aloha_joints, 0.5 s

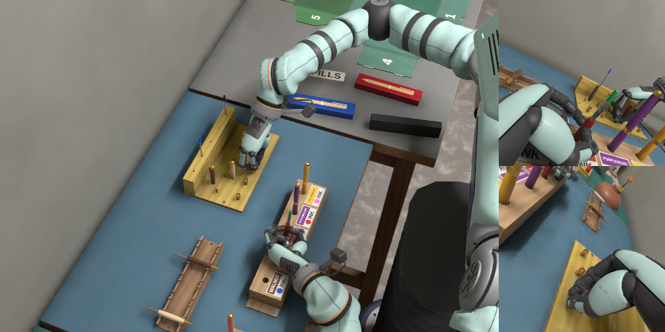R joints 71 53 -59 100 102 -65 8, 525 -85 887, 0 -1 -100, 39 92 -1, 1, tips 13 33 104, 17 44 105, 3 49 106. L joints 24 60 -43 132 1 -25 145, 424 75 916, 11 -97 -24, -99 -11 0, 0, tips 15 -30 90, 16 -47 91, 5 -38 54. Torso joints 205. Base. Camera 319 777 1999, 15 -60 -78, -97 -24 0
[0.419, 1.049, -0.750, 2.310, 0.022, -0.433, 2.531, 0.00, 0.015, -0.030, 0.090, 0.016, -0.047, 0.091, 0.005, -0.038, 0.054, 1.237, 0.932, -1.024, 1.745, 1.772, -1.134, 0.136, 0.01, 0.013, 0.033, 0.104, 0.017, 0.044, 0.105, 0.003, 0.049, 0.106, 0.205, 0.000, 0.000, 0.000]

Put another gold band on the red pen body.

[0.419, 1.048, -0.751, 2.311, 0.022, -0.435, 2.531, 0.00, 0.016, -0.033, 0.089, 0.016, -0.044, 0.090, 0.005, -0.038, 0.054, 1.369, 0.959, -1.014, 1.813, 1.835, -1.209, 0.304, 0.00, 0.013, 0.037, 0.103, 0.017, 0.043, 0.105, 0.003, 0.046, 0.105, 0.205, 0.000, 0.000, 0.000]
